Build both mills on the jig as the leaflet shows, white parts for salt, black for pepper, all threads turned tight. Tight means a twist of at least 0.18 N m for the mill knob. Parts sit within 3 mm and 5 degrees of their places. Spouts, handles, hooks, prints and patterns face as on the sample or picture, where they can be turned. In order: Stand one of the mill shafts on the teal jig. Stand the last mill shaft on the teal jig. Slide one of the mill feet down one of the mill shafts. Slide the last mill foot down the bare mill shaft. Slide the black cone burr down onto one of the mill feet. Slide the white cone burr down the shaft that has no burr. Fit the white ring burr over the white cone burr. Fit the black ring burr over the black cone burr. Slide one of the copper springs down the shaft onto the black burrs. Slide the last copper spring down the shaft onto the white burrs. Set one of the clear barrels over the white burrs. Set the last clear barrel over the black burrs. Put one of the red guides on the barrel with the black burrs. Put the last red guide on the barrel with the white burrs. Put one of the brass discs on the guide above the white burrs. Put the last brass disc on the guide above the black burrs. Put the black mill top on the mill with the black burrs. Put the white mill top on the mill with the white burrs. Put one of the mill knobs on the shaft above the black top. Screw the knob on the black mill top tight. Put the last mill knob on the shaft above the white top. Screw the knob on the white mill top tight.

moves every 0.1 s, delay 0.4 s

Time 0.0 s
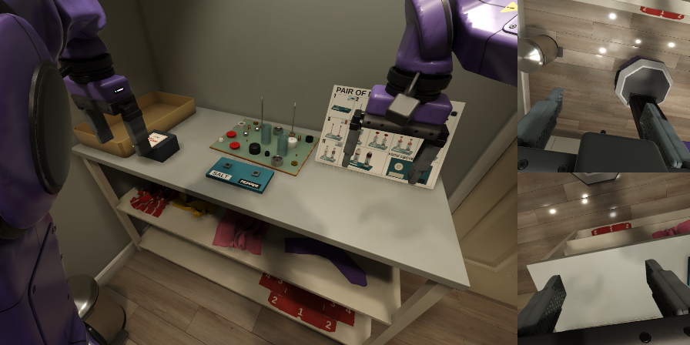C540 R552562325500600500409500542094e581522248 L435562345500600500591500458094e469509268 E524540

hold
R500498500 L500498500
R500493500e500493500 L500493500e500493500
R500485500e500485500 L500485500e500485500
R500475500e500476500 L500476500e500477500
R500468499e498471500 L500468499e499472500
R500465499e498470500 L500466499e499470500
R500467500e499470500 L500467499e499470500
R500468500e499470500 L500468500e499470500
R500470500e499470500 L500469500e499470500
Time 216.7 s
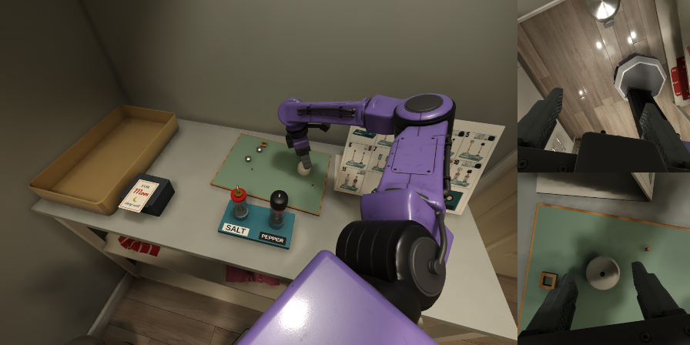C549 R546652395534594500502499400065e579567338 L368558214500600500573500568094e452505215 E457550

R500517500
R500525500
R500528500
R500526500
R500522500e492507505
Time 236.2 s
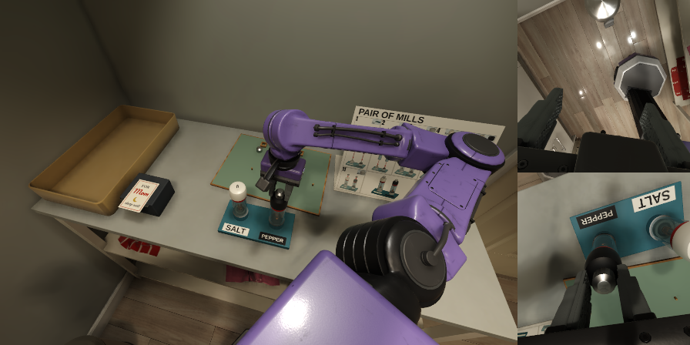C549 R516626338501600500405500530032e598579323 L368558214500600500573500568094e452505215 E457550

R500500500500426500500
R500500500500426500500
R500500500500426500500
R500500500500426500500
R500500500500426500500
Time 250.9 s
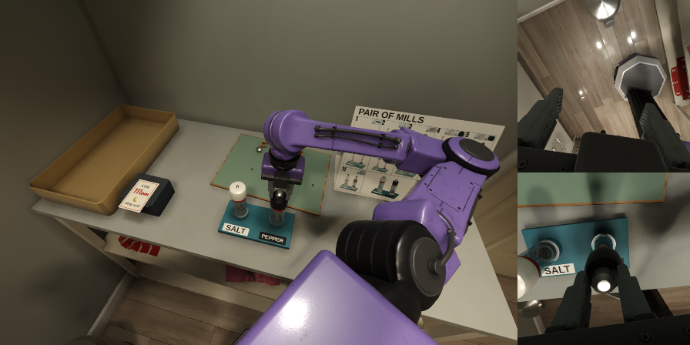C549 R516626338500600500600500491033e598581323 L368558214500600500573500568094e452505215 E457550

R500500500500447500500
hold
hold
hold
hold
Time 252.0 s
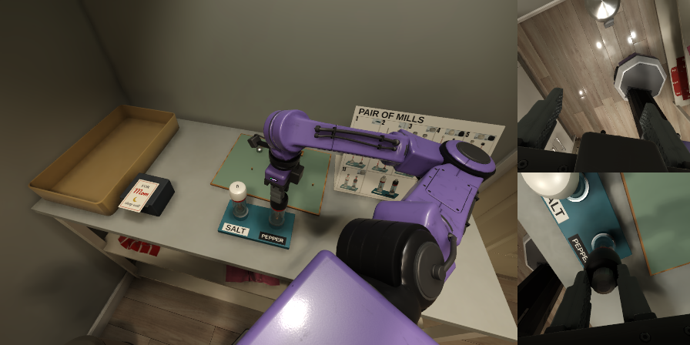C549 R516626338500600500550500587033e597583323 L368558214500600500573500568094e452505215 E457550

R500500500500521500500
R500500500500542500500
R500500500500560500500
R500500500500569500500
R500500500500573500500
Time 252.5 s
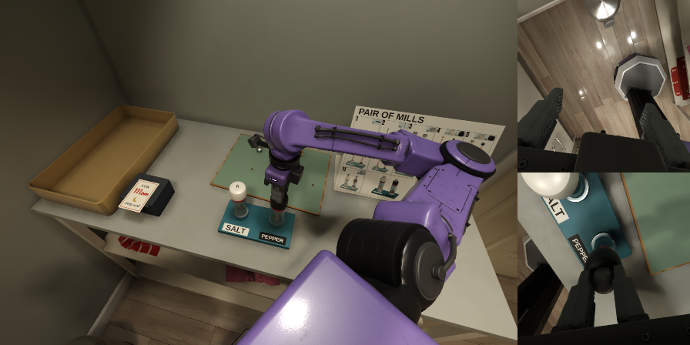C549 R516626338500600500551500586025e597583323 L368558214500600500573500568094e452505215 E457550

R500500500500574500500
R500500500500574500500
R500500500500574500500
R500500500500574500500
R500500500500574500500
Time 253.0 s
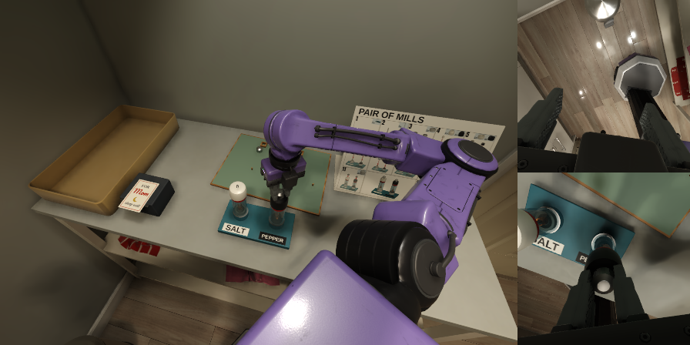C549 R516626338500600500597500525025e598582323 L368558214500600500573500568094e452505215 E457550

R500500500500574500500
R500500500500574500500
R500500500500574500500
R500500500500574500500
R500500500500574500500
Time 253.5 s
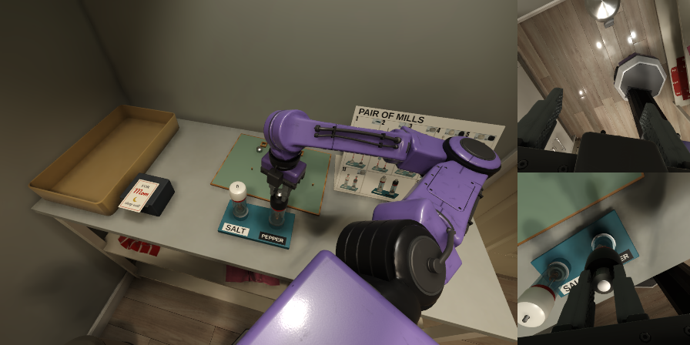C549 R516626338500600500569500428025e598581323 L368558214500600500573500568094e452505215 E457550

R500500500500574500500
R500500500500574499500
R500500500500574499500
R500500500500574500500
R500500500501574500500
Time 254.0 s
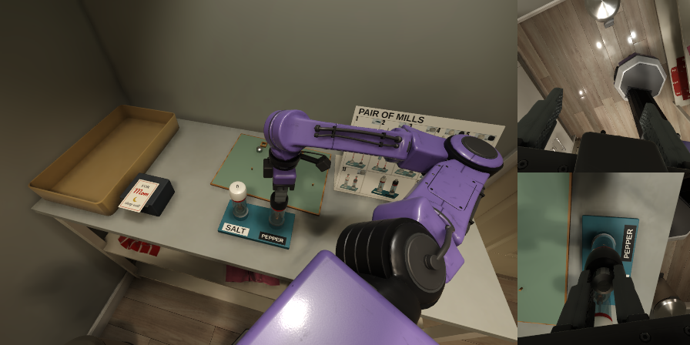C549 R516626338500600500479500402025e598580323 L368558214500600500573500568094e452505215 E457550

R500500500501574500500
R500500500501574500500
R500500500500574500500
R500500500500571500500
R500500500500553500500
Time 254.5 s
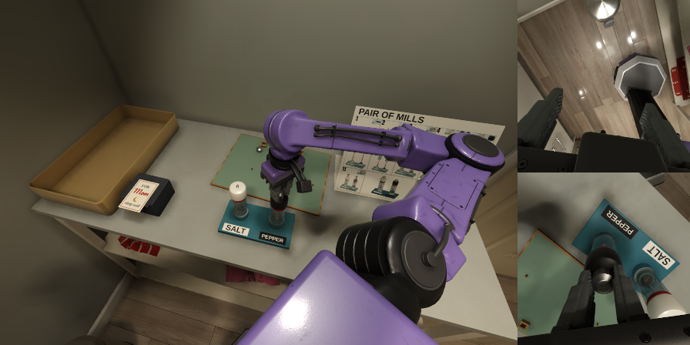C549 R516626338500600500408500461025e598579323 L368558214500600500573500568094e452505215 E457550

R500500500500532500510
R500500500500514500508
hold
hold
R500499500500496500500
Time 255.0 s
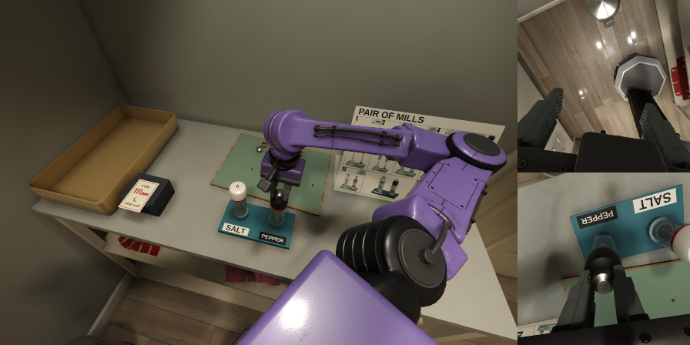C549 R516626338500600500407500538027e598578323 L368558214500600500573500568094e452505215 E457550

R500499499500478500500
R500500499500457500500
R500500499500440500500
R500500500500431500500
R500500500500428500500
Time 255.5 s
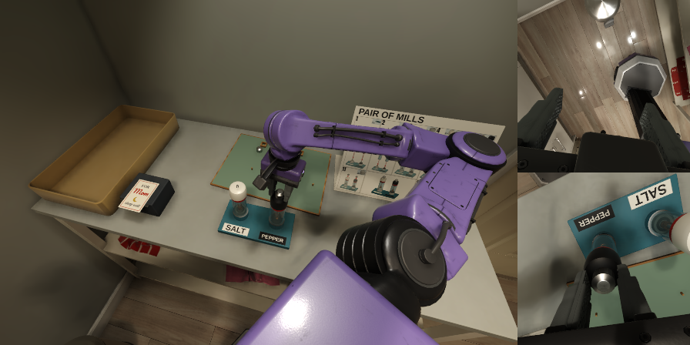C549 R516626338500600500409500540033e598578323 L368558214500600500573500568094e452505215 E457550

R500500500500426500500
R500500500500426500500
R500500500500426500500
R500500500500426500500
R500500500500426499500
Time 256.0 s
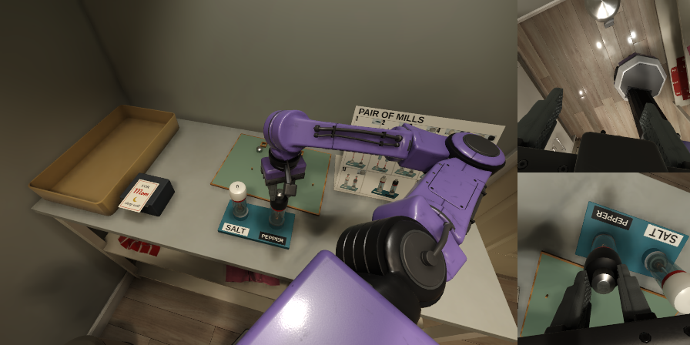C549 R516626338500600500409500458033e598579323 L368558214500600500573500568094e452505215 E457550

R500500500500426500500
R500500500500426500500
R500500500500426500500
R500500500500426500500
R500500500500426500500
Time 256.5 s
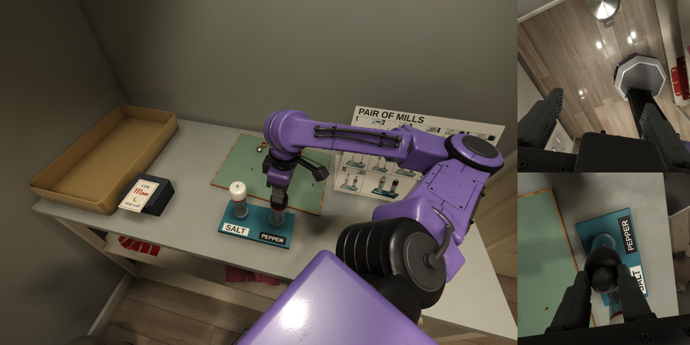C549 R516626338500600500474500404033e598579323 L368558214500600500573500568094e452505215 E457550

R500500500500426500500
R500500500500426500500
R500500500500426500500
R500499500500426500500
R500500499500426500500
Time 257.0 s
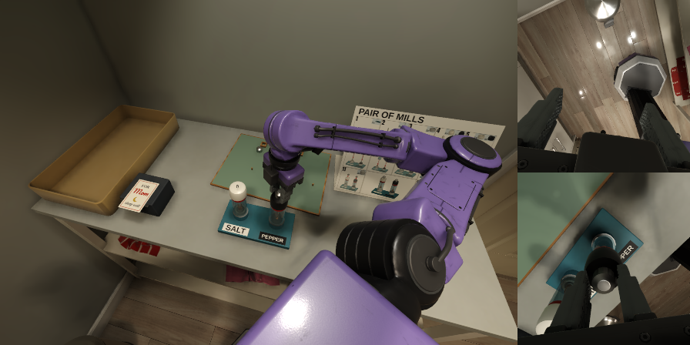C549 R516626338500600500572500430033e598581323 L368558214500600500573500568094e452505215 E457550

R500500500500426500500e498508500
R500500499500426500500
R500500500500426500500
R500500500500430500500
R500500500500447500500
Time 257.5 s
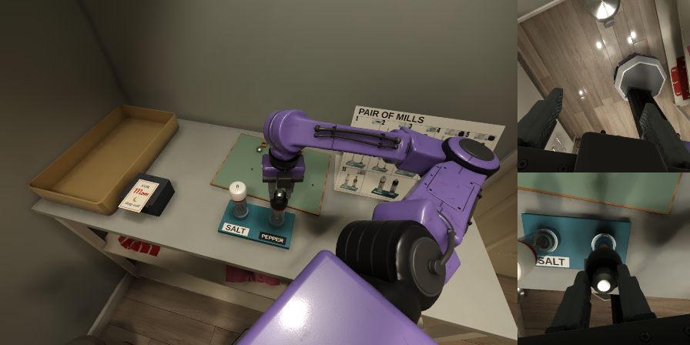C549 R516626338500600500599500510033e598581323 L368558214500600500573500568094e452505215 E457550

hold
hold
hold
hold
hold
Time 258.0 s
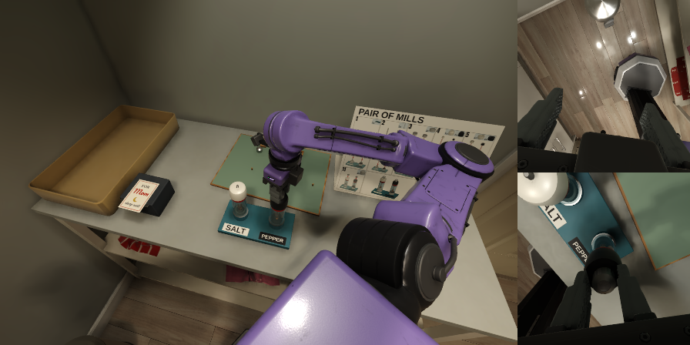C549 R516627338500600500556500583033e597584323 L368559214500600500573500568094e452505215 E457550

R500500500500500500481
hold
hold
hold
R500500500500504500500
R500500500500521500500
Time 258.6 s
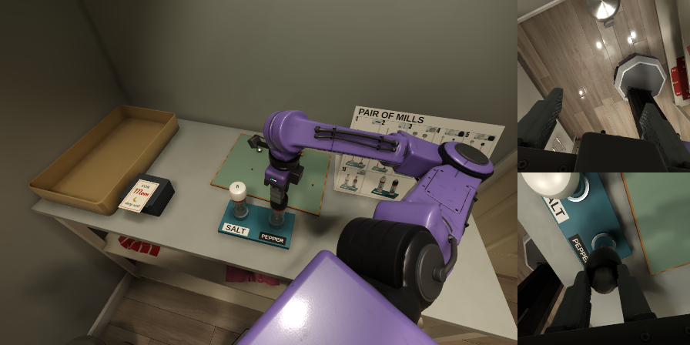C549 R516627338500600500550500587032e597584323 L368559214500600500573500568094e452505215 E457550

R500500500500543500500
R500500500500560500500
R500500500500569500500
R500500500500572500500
R500500500500573500500
R500500500500574499500
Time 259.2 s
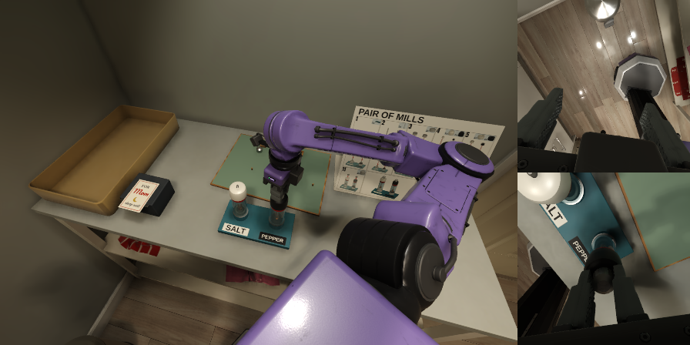C549 R516627338500600500569500573025e597584323 L368559214500600500573500568094e452505215 E457550

R500500500500574499500
R500500500500574499500
R500500500500574500500
R500500499501574500500
R500500499500574500500
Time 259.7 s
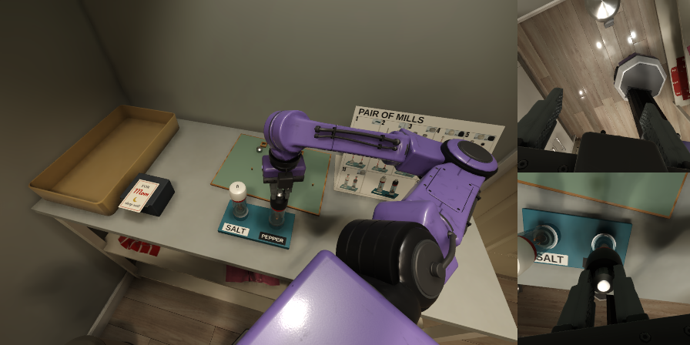C549 R516627338500600500600500497025e598582323 L368559214500600500573500568094e452505215 E457550

R500500499500574500500
R500500500500574500500
R500500500500574500500
R500500500500574500500
R500500500500575500500
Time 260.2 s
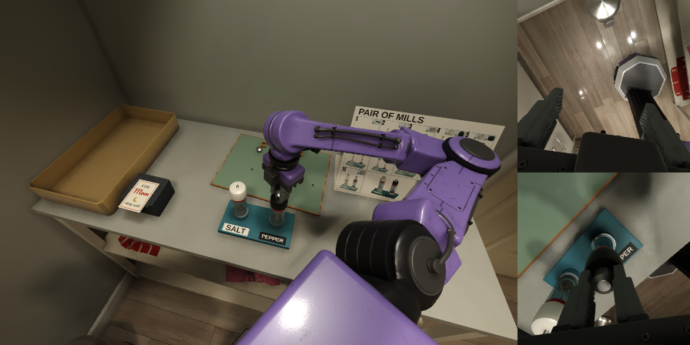C549 R516627338500600500554500416025e598581323 L368559214500600500573500568094e452505215 E457550

R500500500500575500500
R500500500500574500500
R500500500500574500500
R500500500500574500500
R500500500500574500500
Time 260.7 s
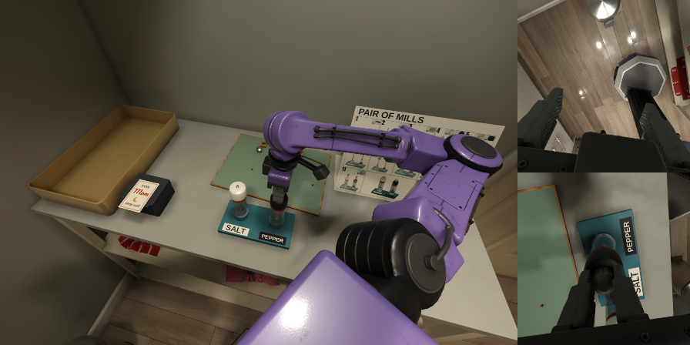C549 R516627338500600500461500408025e598580323 L368559214500600500573500568094e452505215 E457550

R500500500500574500500
R500500500500571500500
R500500500500553500500
R500500500500532500510
R500500500500514500508
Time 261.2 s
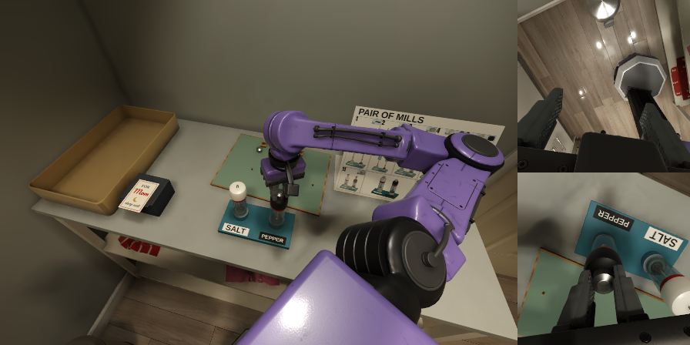C549 R516627338500600500402500480025e598579323 L368559214500600500573500568094e452505215 E457550

hold
hold
R500500499500496500500
R500500499500478500500
R500499499500457500500
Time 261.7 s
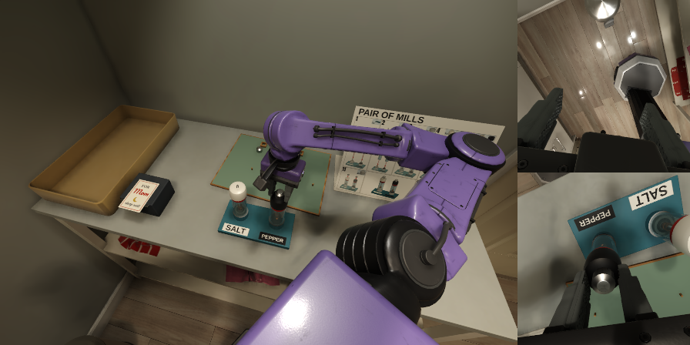C549 R516627338500600500410500544033e598578323 L368559214500600500573500568094e452505215 E457550

R500499500500440500500
R500500500500431500500
R500500500500427500500
R500500500500426500500
R500500500500426500500
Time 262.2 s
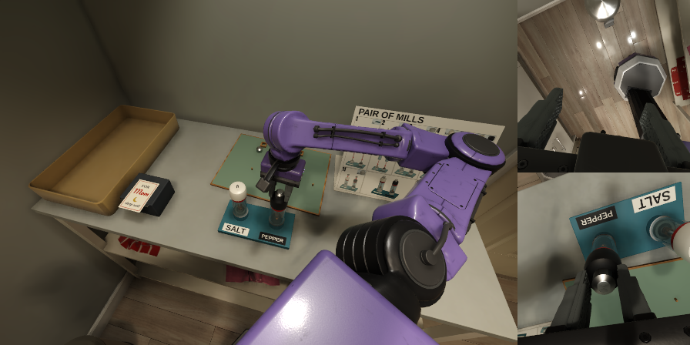C549 R516627337500600500402500522033e598579323 L368559214500600500573500568094e452505215 E457550

R500500500500426500500
R500500500500426500500
R500500500500426500500
R500500500500426500500
R500500500500426500500
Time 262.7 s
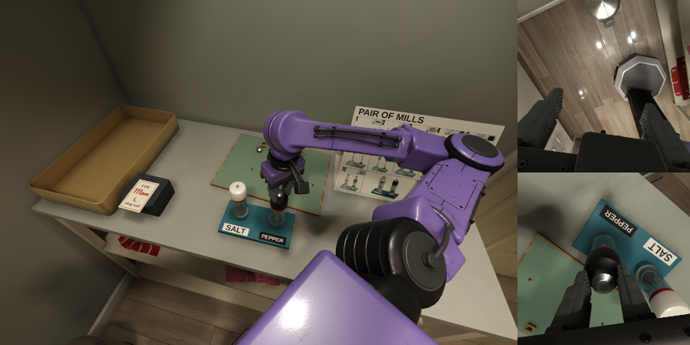C549 R516627337500600500425500434033e598579323 L368559214500600500573500568094e452505215 E457550

R500500500500426499500
R500500500500426499500
R500500500500426500500
R500500500500426500500
R500499500500426500500
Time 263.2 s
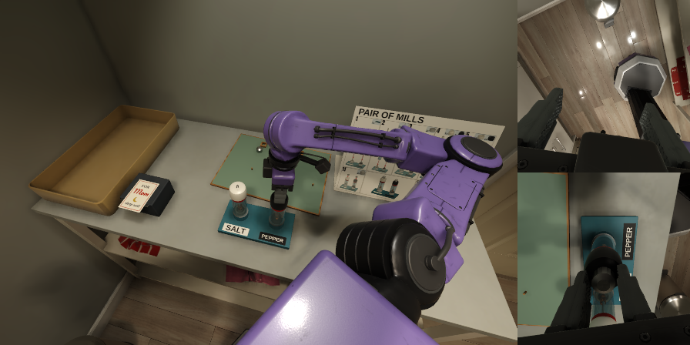C549 R516627338500600500512500401033e598580323 L368559214500600500573500568094e452505215 E457550

R500500499500426500500
R500500500500426500500
R500500500499426500500
R500500500500426500500
R500500500500426500500
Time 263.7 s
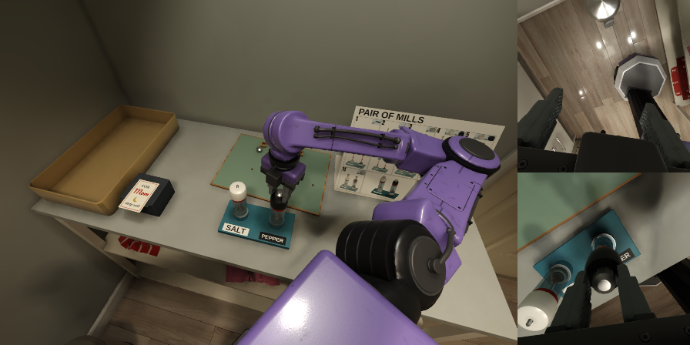C549 R516627338500600500584500445033e598581323 L368559214500600500573500568094e452505215 E457550

R500500500500426500500
R500500500500429500500
R500500500500447500500
hold
hold
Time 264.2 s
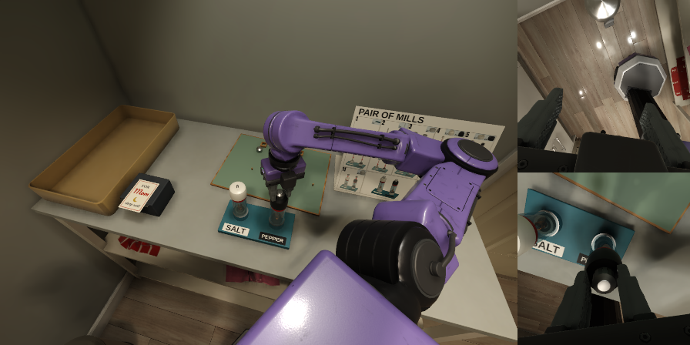C549 R516627338500600500588500547033e597582323 L368559214500600500573500568094e452505215 E457550

hold
hold
hold
R500500499500500500481
hold
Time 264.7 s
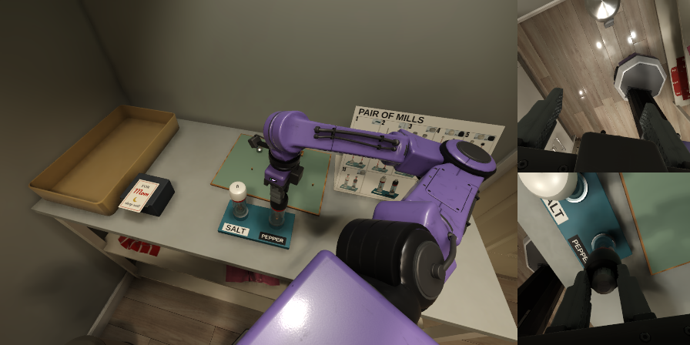C549 R516627338500600500550500587033e597583323 L368559214500600500573500568094e452505215 E457550

hold
hold
R500500500500503500500
R500500500500521500500
R500500500500543500500
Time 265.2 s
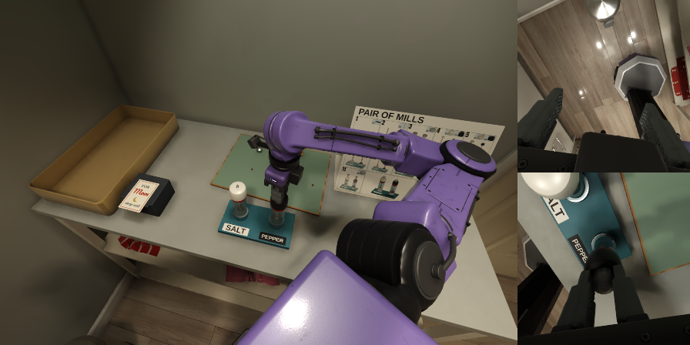C549 R516627337500600501550499587024e597583323 L368559214500600500573500568094e452505215 E457550

R500500500500561500500
R500500500500569500500
R500500500500572500500
R500500500500573500500
R500500500500574500500
R500500500500574500500
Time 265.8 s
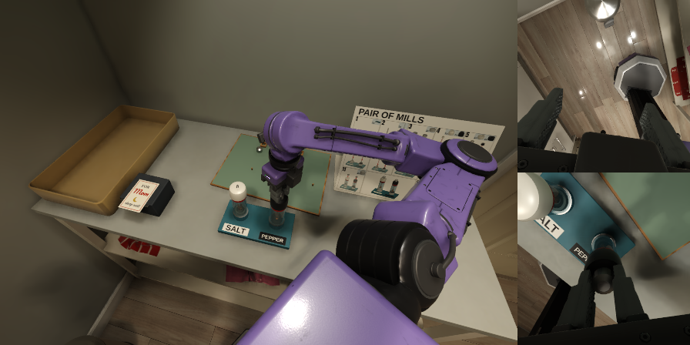C549 R516627338500600501581500559024e597583323 L368559214500600500573500568094e452505215 E457550

R500500500500574500500
R500500500500574500500
R500500500500574500500
R500500500500574500500
R500500500500574500500
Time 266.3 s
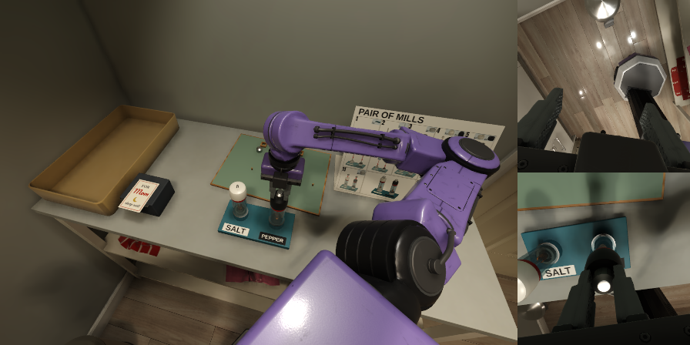C549 R516627338500600500591500459024e598581323 L368559214500600500573500568094e452505215 E457550

R500500500500573500500
R500500500501565500500
R500500500501556500500
R500500500500547500500
R500500500500543500500
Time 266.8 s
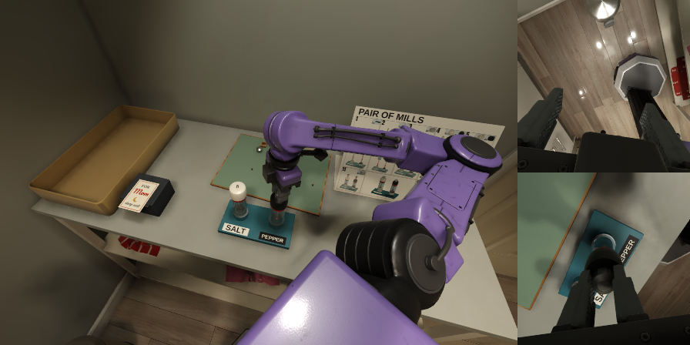C549 R516627338500600500528500404024e598580323 L368559214500600500573500568094e452505215 E457550

R500500500500542500500
R500500500500540500500
R500500500500535500500
R500500500500529500500
R500500500500524500500
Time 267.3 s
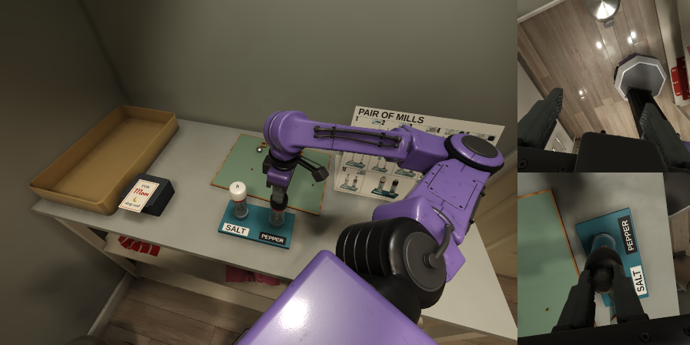C549 R516627338500600500459500409024e598579323 L368559214500600500573500568094e452505215 E457550

R500500500500522500500
R500500500500521500500
R500500500500521500500
R500500500501521500500
R500500500501521500500
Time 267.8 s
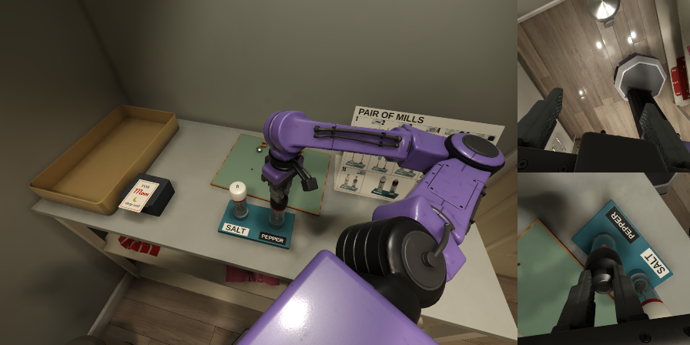C549 R516627338500600500423500436024e598579323 L368559214500600500573500568094e452505215 E457550

R500500500500521500500
R500500500500520500500
R500500500500516500500
R500500500500513500500
R500500500500509500500
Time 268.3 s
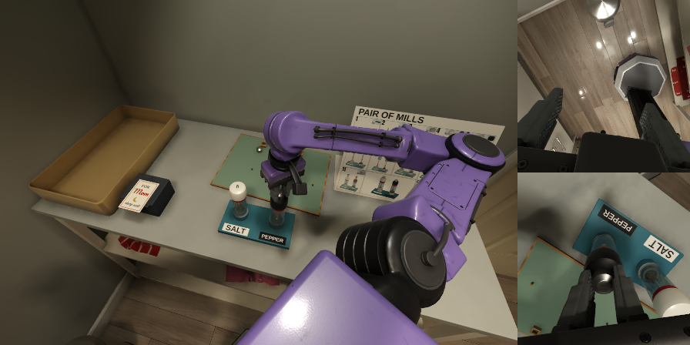C549 R516627338500600500410500457024e598579323 L368559214500600500573500568094e452505215 E457550

R500500500500508500500
R500500500500507500500
R500500500500498500500
hold
hold
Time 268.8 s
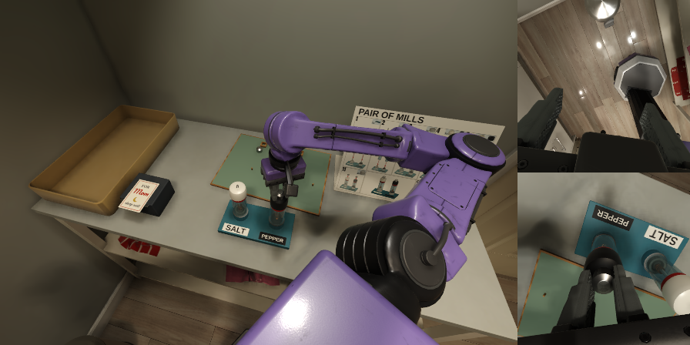C549 R516627338500600500403500475024e598579323 L368559214500600500573500568094e452505215 E457550

hold
hold
R500500500500497500500
R500500500500496500500
R500500500500496500500
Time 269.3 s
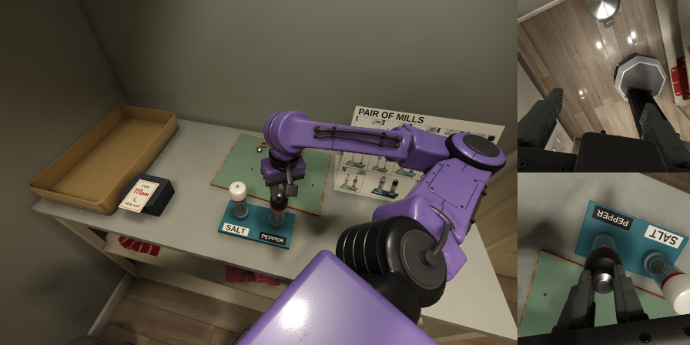C549 R516627338500600500404500474024e598579323 L368559214500600500573500568094e452505215 E457550

R500500500500497500500
hold
hold
hold
R500500500500500500517
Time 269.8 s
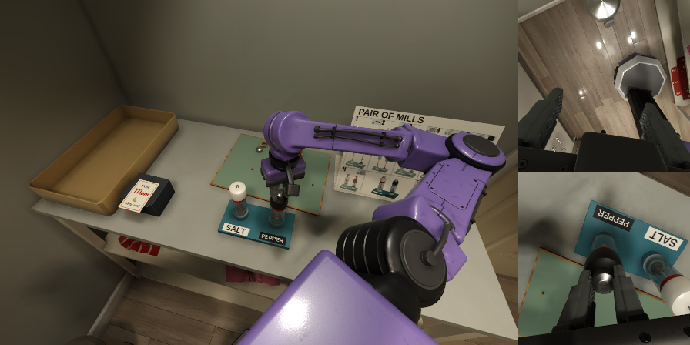C549 R516627338500600500405500470024e598579323 L368559214500600500573500568094e452505215 E457550

hold
hold
hold
R500498500
R500489499
R500478500500499500500
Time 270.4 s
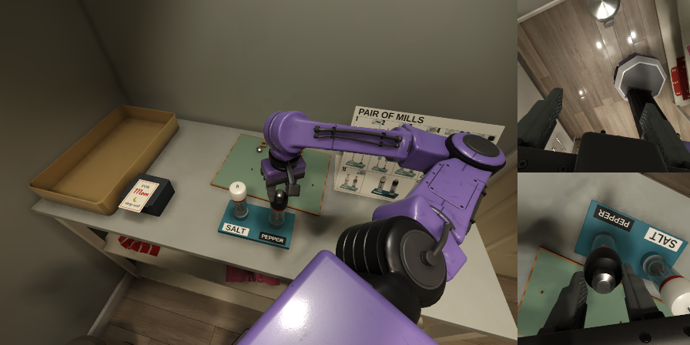C549 R516627338500600500405500469041e598579323 L368559214500600500573500568094e452505215 E457550

R499470503499496500500
R498468509499491499500
R497474518497485499500
R496483528497480498500
R495492535496477498500
R494499538496476497500
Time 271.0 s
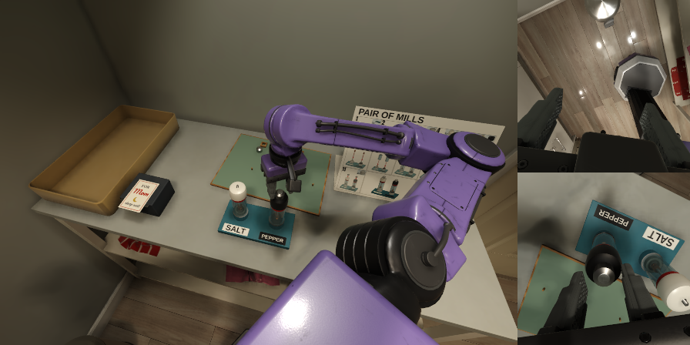C549 R516622338500600500405500468041e598578323 L368558214500600500573500568094e452505215 E457550

R494503538496475497500
R495506537497475497500
R495508535497474497500
R496510534497474497500
R496511534497474497500
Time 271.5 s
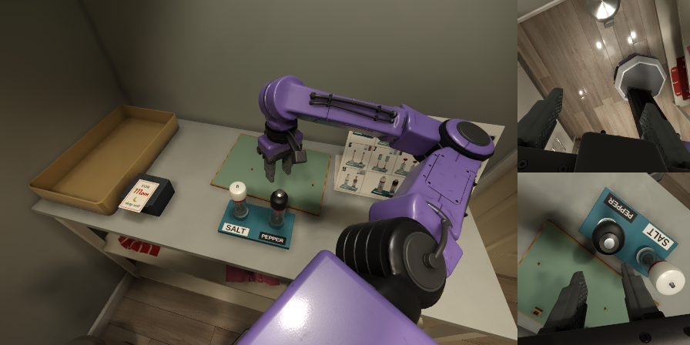C549 R514616347503600496416500446041e593574328 L368559214500600500573500568094e452505215 E457550

R496512533498474496500
R496513533498474496500
R496513531498474496500
R496514531499475496500
R496515530499475496500
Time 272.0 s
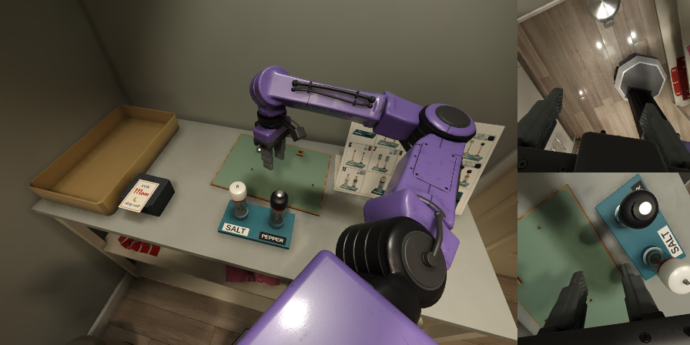C549 R512619362509599493441500419041e584570336 L368558214500600500573500568094e452505215 E457550

R497517529499474496500
R497517529499474495500
R497518529500474495500
R497518529500474495500
R496517529501474495500e482508508
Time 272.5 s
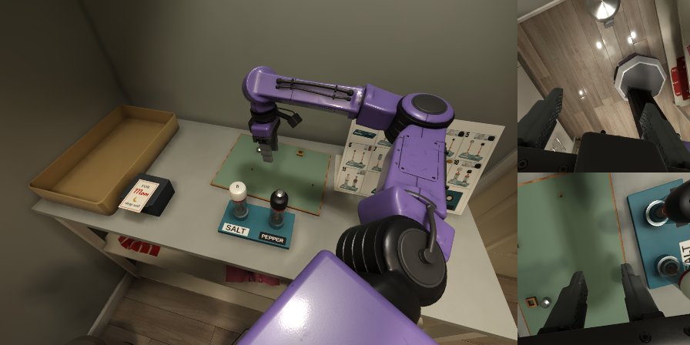C549 R511624374517598494471500404041e576568340 L368559214500600500573500568094e452505215 E457550

R496517529501474496500e483508507
R496517530501474496500
R496517531501474496500
R496517531502474496500
R495517532502474495500
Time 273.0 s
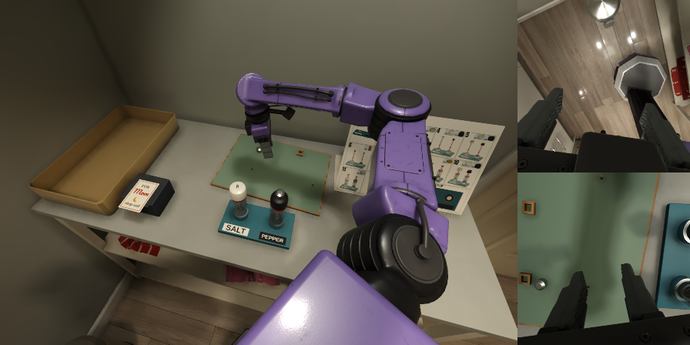C549 R510631385525597501505499400041e568569344 L368559214500600500573500568094e452505215 E457550

R495516532503474496500
R495516533503474496500
R495516534503474496500
R494517535504474496500
R494518536504474496500e486512503 Le500500501
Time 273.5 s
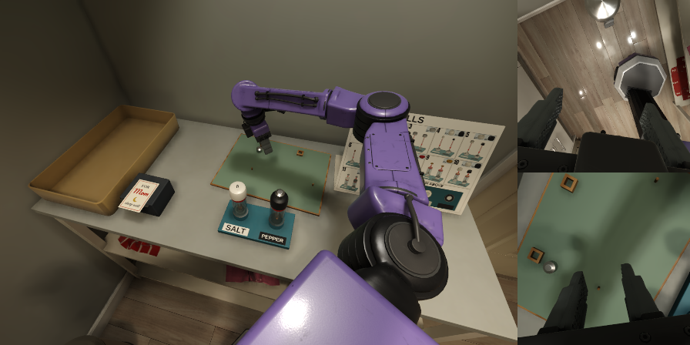C549 R508637396528596510535499406041e563571346 L368558214500600500573500568094e452505215 E457550

R493518536504475497500e487513502
R493519535504475497500
R493520534504477498500
R494521530504479498500
R495521525504482499500
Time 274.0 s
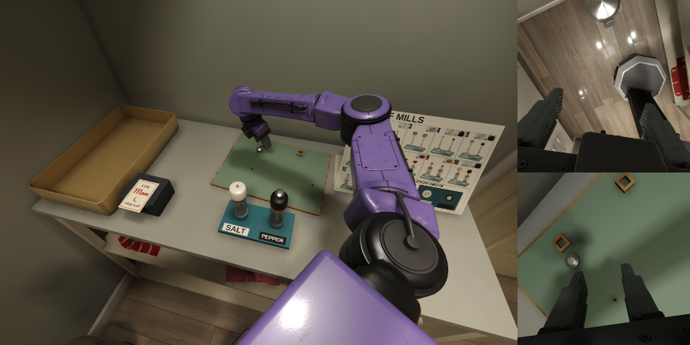C549 R506644410528593524566499425041e555575347 L368558214500600500573500568094e452505215 E457550

R496521518503486499500
R497520512502491500500
R499515506501495500500
hold
hold
